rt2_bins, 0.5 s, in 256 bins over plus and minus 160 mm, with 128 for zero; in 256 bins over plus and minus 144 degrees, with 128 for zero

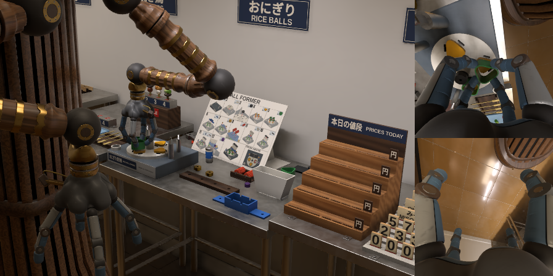R 301 -444 240, 0 0 -100, 77 64 0, 195, tips 0 -110 179, 109 0 179, 0 109 179, -109 0 179. L -23 566 121, -1 0 -100, 8 -100 0, 45, tips 0 34 178, 32 0 178, 0 -31 178, -35 0 178. Base. Camera 875 -1433 883, -27 90 -33, 96 29 1

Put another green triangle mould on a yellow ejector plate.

0 128 128 128 128 128 128 0 128 128 128 128 128 128 128 128 128 128 128 128 131 129 124 128 128 128 216 128 128 128 128 128 128 128 128 128 128 128 128 128 128 128
